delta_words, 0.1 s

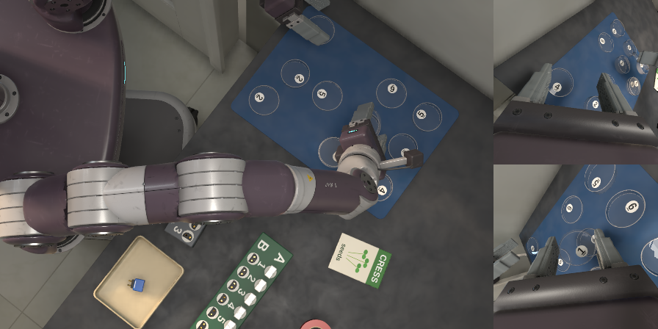R 227 1260 252, 28 72 63, 42 50 -76, 58. L 136 1259 449, 71 64 -30, -7 -36 -93, 74. Base. Camera 1326, 0 99 14, 100 0 0

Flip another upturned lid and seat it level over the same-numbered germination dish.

R right 0 tipnear 7 ccw 19 tipright 17 close 3 L left 2 down 2 away 9 tipaway 9 cw 5 tipright 3 B500500500
